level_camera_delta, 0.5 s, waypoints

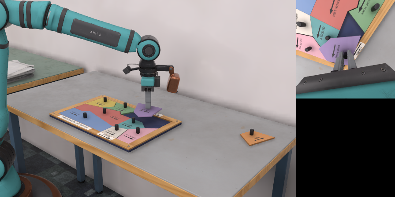R -1 514 1282, -1 100 1, 4 -1 100, 13. Camera 586, 0 36 93, 100 0 0

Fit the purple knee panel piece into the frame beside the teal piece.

R538531478499521499487
